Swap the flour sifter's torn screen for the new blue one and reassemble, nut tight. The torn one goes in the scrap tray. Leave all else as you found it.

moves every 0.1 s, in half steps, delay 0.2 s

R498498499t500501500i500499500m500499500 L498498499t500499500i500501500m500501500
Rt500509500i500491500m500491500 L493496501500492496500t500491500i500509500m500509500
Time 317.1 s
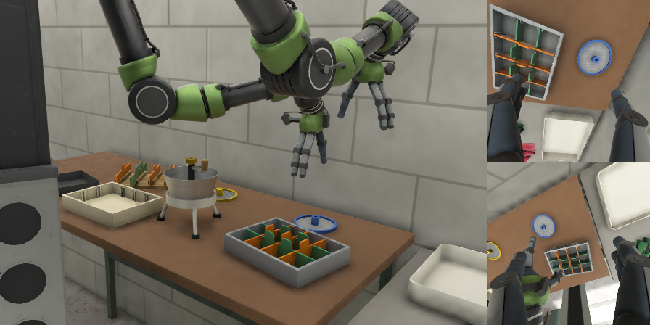C514 R574539524503600505554503416126t500425646i512574647m488574647e523507447 L546572531504600501556497583126t500575645i512426647m488426647e450529501

Rt500512500i500488500m500488500 L486494506501482489500t500488500i500512500m500512500
Rt500511499i500489499m500489499 L473490514502464479500t500489500i500511500m500511500
Rt500510499i500490499m500490499 L463486520502448470500t500489500i500511500m500511500
Rt500511500i500489500m500489500 L452482525501430461500t500489500i500511500m500511500
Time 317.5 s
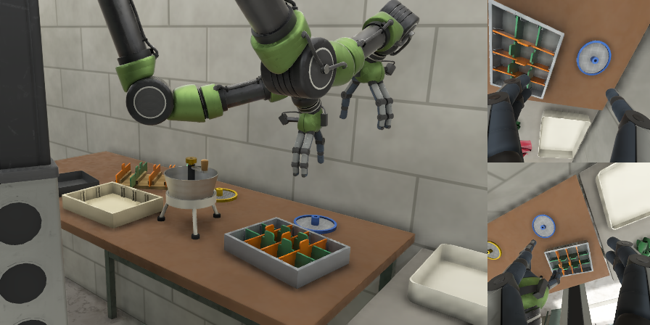C514 R575539524503600505554503416108t500437646i512562647m488562647e523507447 L545571532509600501547494588109t500564646i512438647m488438647e447530500

Rt500512500i500488500m500488500 L444478533503416453500t500489500i500511500m500511500
Rt500512500i500488500m500488500 L438478536499408448500t500489500i500511500m500511500
Rt500512500i500488500m500488500 L437482538492404445500t500489500i500511500m500511500
Rt500512500i500488500m500488500 L436486540485404444500t500489500i500511500m500511500
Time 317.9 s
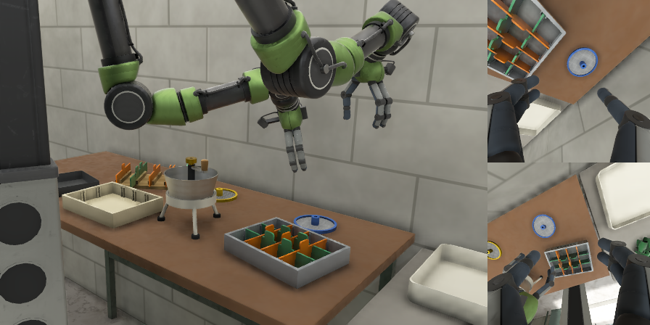C514 R574539524503600505554503416080t500451645i512548647m488548647e523507447 L536568538532594512500487599082t500550646i512451647m488451647e434532498

Rt500512500i500488500m500488500 L435488542479404443500t500489500i500511500m500511500
Rt500512500i500488500m500488500 L434488543475406443500t500489500i500512500m500512500
Rt500501500i500499500m500499500 L432490543469406445500t500488500i500512500m500512500
Rt500511498i500492499m500492499 L431488544464406447500t500488500i500512500m500512500
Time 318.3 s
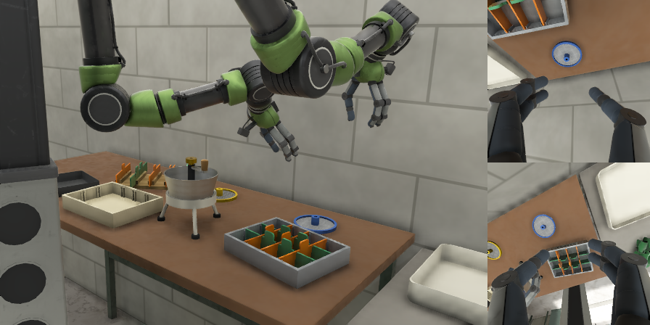C514 R574539524503600505554503416051t500465646i512534647m488534647e523507447 L525565546552581527444509582055t500537646i512464647m488464647e423533496

R497498496t500505500i500496500m500496500 L431488544458408448500t500487500i500513500m500513500
Ri500495500m500495500 L431488544456408449500t500494498i500505499m500505499
Rt500507499i500494499m500494499 L431488546452410452500t500482494i500514496m500514496
Rt500520493i500485496m500485496 L431488546450410453500t500494499i500505499m500505499
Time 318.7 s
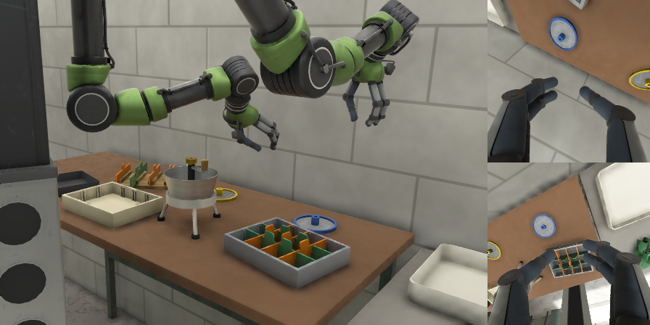C514 R574539524503600505554503416040t500472645i512528646m488528646e523507447 L513563554558571540419546535028t500523646i512478647m488478647e417533494

Rt500505499i500496500m500496500 L431486546449410455500t500486495i500512497m500512497
R488502501503500499500t500493502i500504501m500504501 L431488546450410453500t500504502i500498501m500498501
R475506506504502500500t500488504 L431488546450410451500t500507503i500496502m500496502
R451514514509504500500i500505501m500505501 L429490545451410449500i500494502m500494502
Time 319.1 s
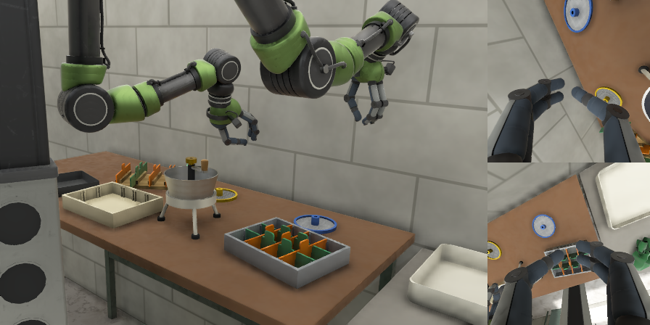C514 R574539524503600505554503416025t500480644i512522646m488522646e523507446 L501561563553569550434570473007t500511642i512487644m488487644e415533491

R432520520512508499500 L429490545451412449500
R408528528516510499500 L431492546451410449500
R392532534520512501500 L432492547452410452500t500501500
R380538537521512502500 L432492547451408454500
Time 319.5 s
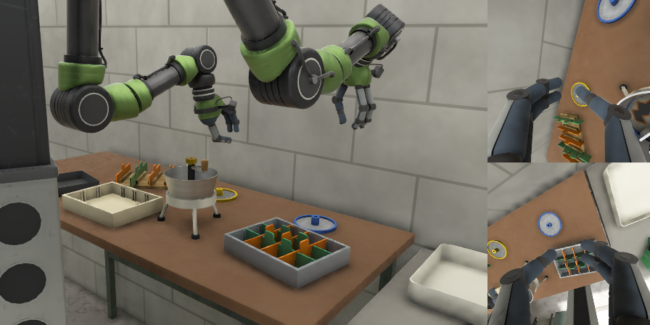C514 R561544528504599513550509414037t500473646i512526646m488526646e516513444 L487560572544570556492565425021t500519646i512481646m488481646e415532487

R376540539524512501500 L432492547453408455500
R374540538524512501500 L433492545452406457500
R374540538524512501500 L435490546453404459500
R375538537522514500500 L435492546454404462500
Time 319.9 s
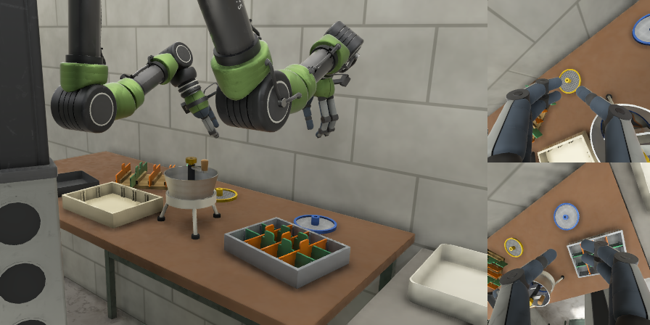C514 R542550535505597524544520413037t500473646i512526646m488526646e501522436 L477559580533576556544540420022t500520645i512481646m488481646e418532486

R379538538522514500500 L435494546456404463500
R388536534522512500500 L436498544457404465500
R403530530520510501500 L438500545459402466500
R424524523515506501500 L443504539463410471500
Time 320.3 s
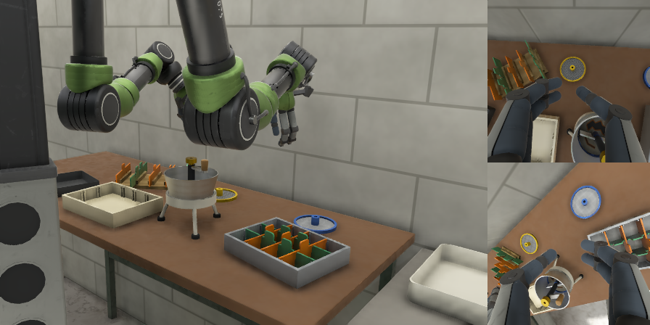C514 R521556542507593536537531413037t500473646i512526646m488526646e490528429 L465558588520585549588506454022t500520645i512481646m488481646e420533488

R446516516511504501500 L450506533470422474500
R467510508 L461504525477438480500
R484504501504502500500 L473502518485454486500
R495502497 L484500510490472493500
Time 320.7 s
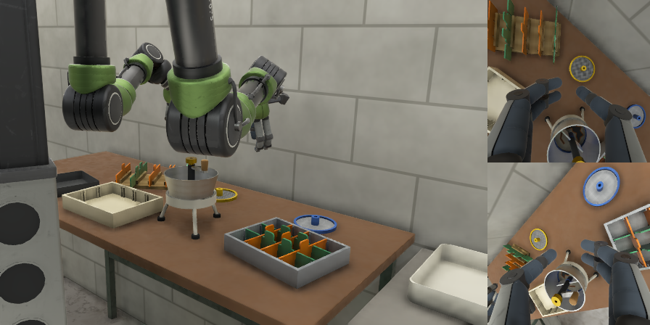C514 R510560546508590543534538414037t500473646i512526646m488526646e485529426 L456559595513591539599485502022t500520645i512481646m488481646e421533490

hold
L496498498
hold
hold
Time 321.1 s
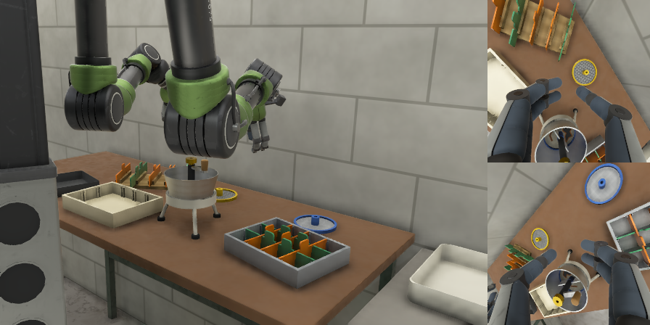C514 R510561546509590544534539414037t500473646i512526646m488526646e485529425 L454560597511593536597482515022t500520645i512481646m488481646e422533491

hold
hold
R500496496 L498498495
R498496495 L499496493
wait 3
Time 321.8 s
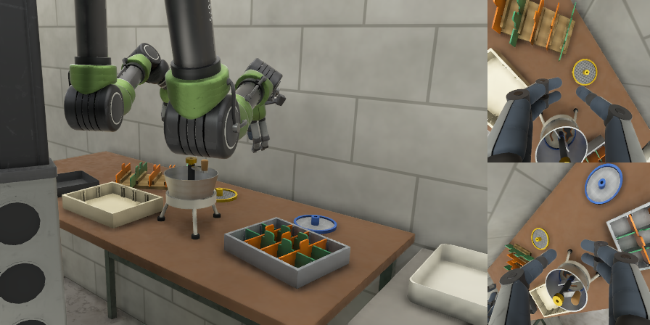C514 R509560546509590544534539414037t500473646i512526646m488526646e485530425 L454559596511593536597482515022t500520645i512481646m488481646e421533490

hold
B495501503
B482504510
B466508520
B454511527
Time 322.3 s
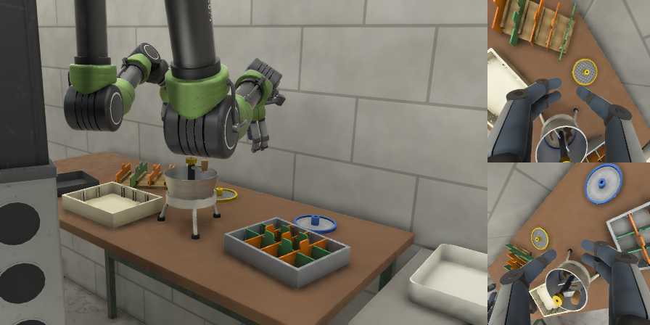C514 R508561546508590544534539414037t500473646i512526646m488526646e482530425 L452560596510593536597483516022t500520645i512481646m488481646e418533489

B449513530
B452512528
L500500500 B463509522
L514502503500500500500 B480505512
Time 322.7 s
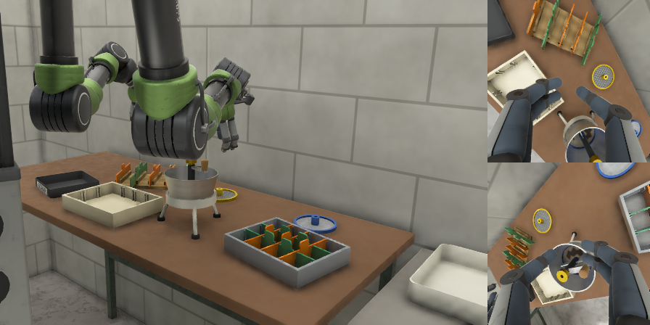C514 R479560545505589544541539417037t500473646i512526646m488526646e464530422 L420559591508592537596482523022t500520645i512481646m488481646e395533481

hold
hold
hold
hold
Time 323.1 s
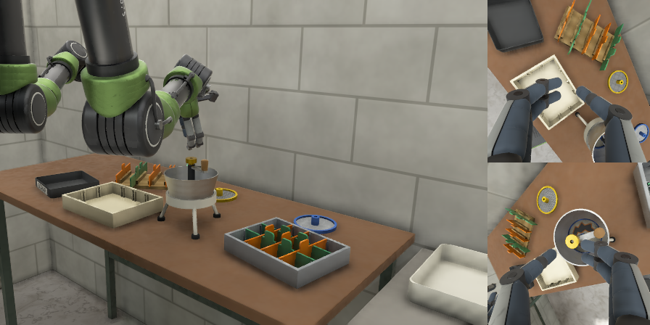C514 R469560545504589545544538419037t500473646i512526646m488526646e459529422 L408559588508592538595481526022t500520645i512481646m488481646e389533479

hold
hold
hold
hold
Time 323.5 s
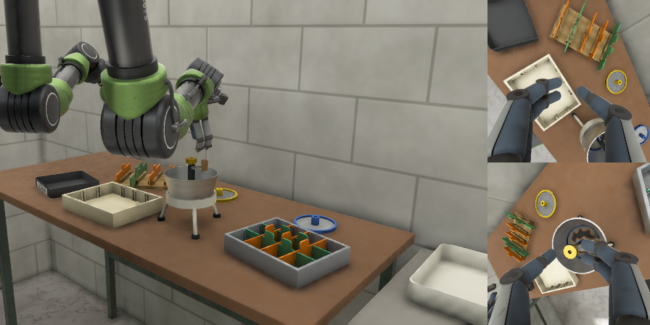C514 R470560545504590544543538419037t500473646i512526646m488526646e459530422 L408559589507592537595482526022t500520645i512481646m488481646e389533479

hold
hold
L501498498
L497498496
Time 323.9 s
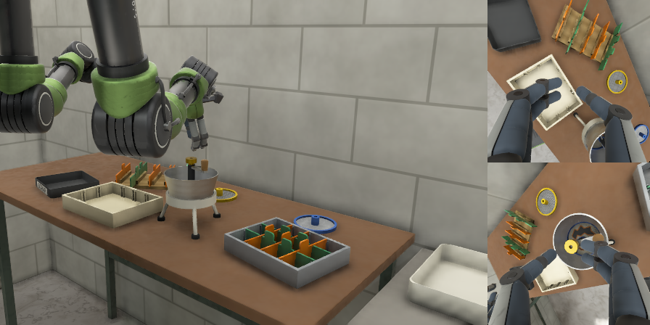C514 R470560545504590544543539419037t500473646i512526646m488526646e459529422 L409559589507592537595482526022t500520645i512481646m488481646e389533480

R495498497498500499500
R496500498492500498500
R496504503483500498500
R495508506476500499500
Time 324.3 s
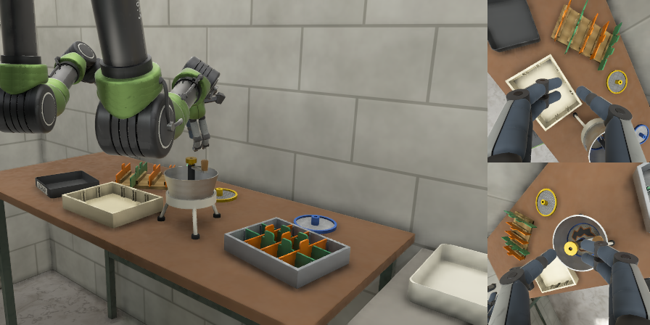C514 R470560545504590544543538418037t500473646i512526646m488526646e459529423 L409559589507592537595482526022t500520645i512481646m488481646e389533479

R493512510469500500500
R492514512461500499500
R489514513457500497500
R488514514455500496500
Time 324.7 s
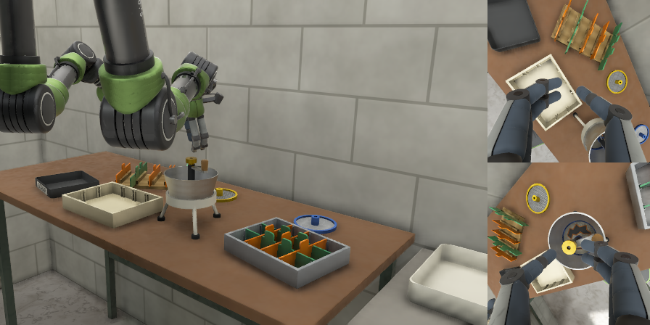C514 R469562547504595529544525413037t500473646i512526646m488526646e460526432 L409560589507592537595482526022t500520645i512481646m488481646e389533480

R489514513457500497500
R492514512459500498500
R494512508465500498500
R495510506471500499500
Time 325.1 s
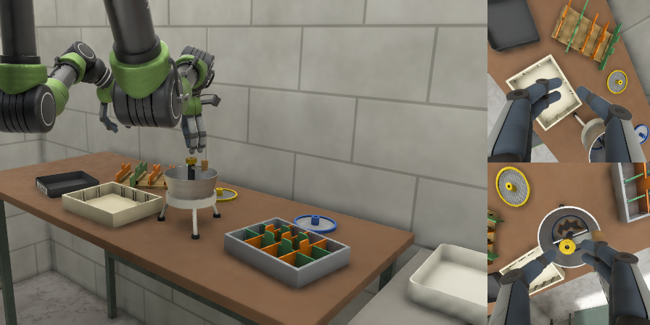C514 R467566549506600503544500410037t500473646i512526646m488526646e461518448 L409560589507592537595482526022t500520645i512481646m488481646e389533479

R495514502482500500500
R496522500
R497530496
R499530497
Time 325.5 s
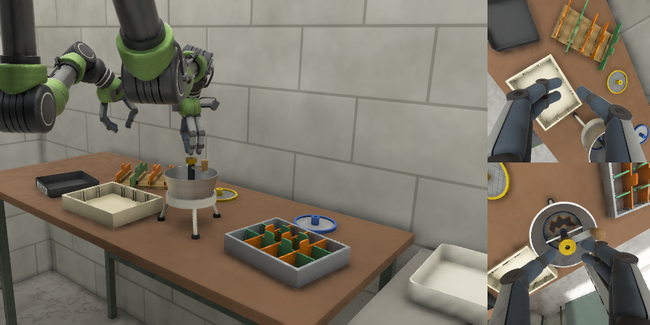C514 R466569550507599486544485411037t500473646i512526646m488526646e461512456 L409560589507592537595482526022t500520645i512481646m488481646e389533479

R499524497
hold
hold
hold
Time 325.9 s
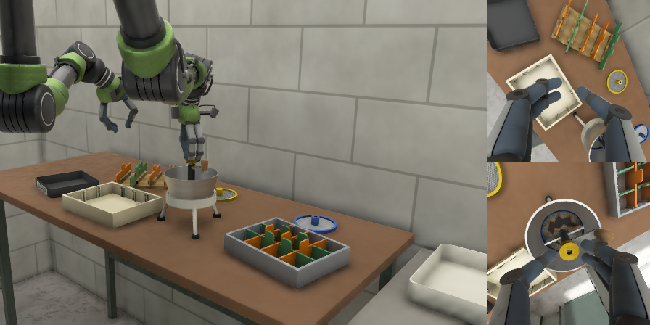C514 R466573550507599486544485411037t500473646i512526646m488526646e461512456 L409559589507592537595482526022t500520645i512481646m488481646e389533479

Rt500501500i500499500m500499500
R502500496498502499500t500509500i500491500m500491500
R502502496t500504499i500497500m500497500
Rt500515495i500489497m500489497
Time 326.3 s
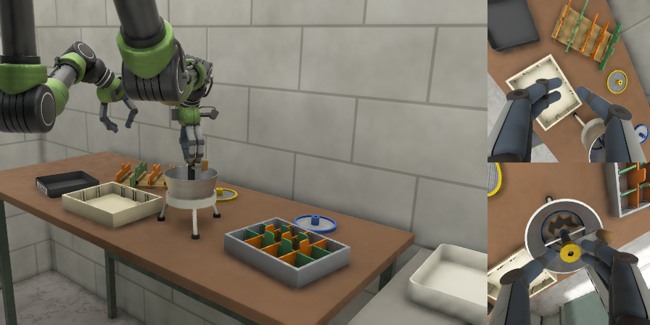C514 R466574550507599486543484411028t500477646i512522647m488522647e461512456 L409559589507592537595482526022t500520645i512481646m488481646e389533479

Rt500505500i500495500m500495500
R501500498t500499500i500500501m500500501
R500502496t500511496i500491497m500490497
R500508496t500524488i500480492m500479492
R500512496t500531483i500474489m500473488
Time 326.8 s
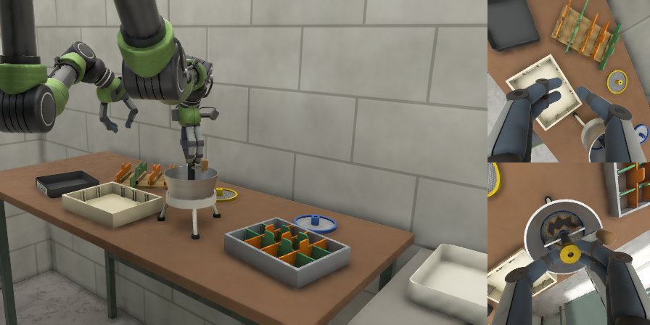C514 R466574550507599485543484411024t500480645i512520647m488521647e461511457 L409559589507592537595482526022t500520645i512481646m488481646e389533479

R500510496500494500500i500476489m500475489
R500510496500486500500i500475489m500474489
R500508496500472500500t500528485
R501508494500458500500
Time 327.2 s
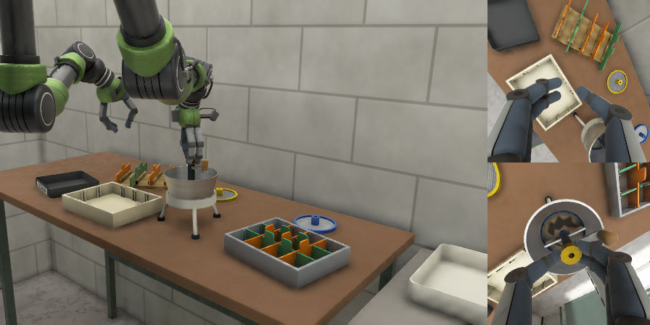C514 R466575550507599486544484412019t500483643i512519646m488519646e461511457 L409559589507592537595482526022t500520645i512481646m488481646e389533479

R501508494500444500500
R501508494500440500500
R500508496500454500500
hold
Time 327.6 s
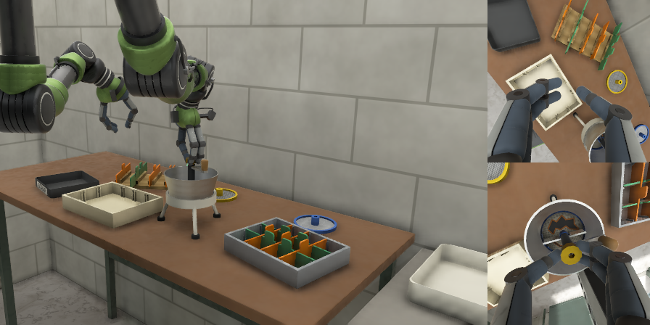C514 R466575550511599489568484428019t500483643i512519646m488519646e462510458 L409559589507592537595482526022t500520645i512481646m488481646e389533479

hold
hold
hold
R500506496499472502500
